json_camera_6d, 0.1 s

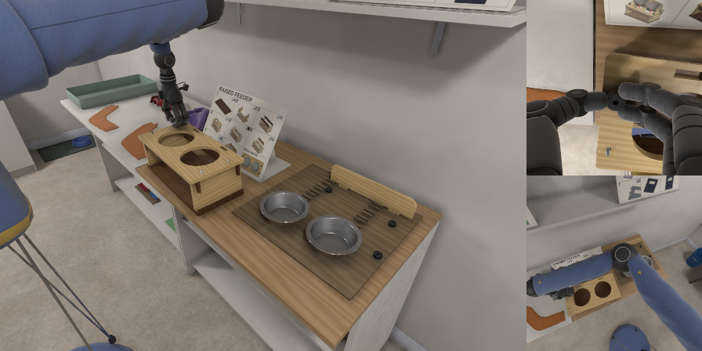R -367 -214 1264, 0 83 56, 70 40 -59, 11, tips 0 -19 158, 15 14 159, -15 15 160. Base. Camera 685, 0 -83 -56
{"arm": {"position": [-0.367, -0.214, 1.264], "rotation": [0.717, -0.387, 0.580, 0.697, 0.401, -0.595], "gripper": 0.011, "thumb": [0.000, -0.019, 0.158], "index": [0.015, 0.014, 0.159], "middle": [-0.015, 0.015, 0.160]}, "base": [0.000, 0.000, 0.000]}

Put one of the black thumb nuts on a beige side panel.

{"arm": {"position": [-0.366, -0.214, 1.265], "rotation": [0.950, -0.178, 0.256, 0.311, 0.527, -0.791], "gripper": 0.000, "thumb": [0.000, -0.011, 0.154], "index": [0.015, 0.009, 0.157], "middle": [-0.015, 0.008, 0.156]}, "base": [0.000, 0.000, 0.000]}
